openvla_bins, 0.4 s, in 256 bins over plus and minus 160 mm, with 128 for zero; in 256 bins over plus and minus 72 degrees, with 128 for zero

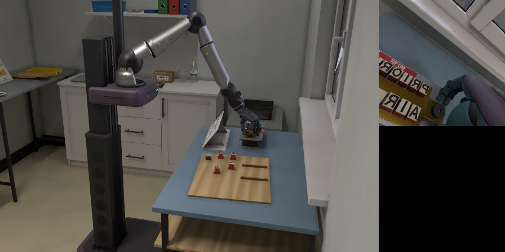R 294 35 1893, -2 94 33, 94 13 -31, 35, tips 15 22 124, 23 72 125, 6 72 125, -10 41 66, -21 39 60. Base. Camera 750, 1 -94 -34

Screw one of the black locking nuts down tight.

128 127 128 129 97 117 93 128 128 128 128 128 128 128 128 128 128 128 128 128 128 128 128 128 128
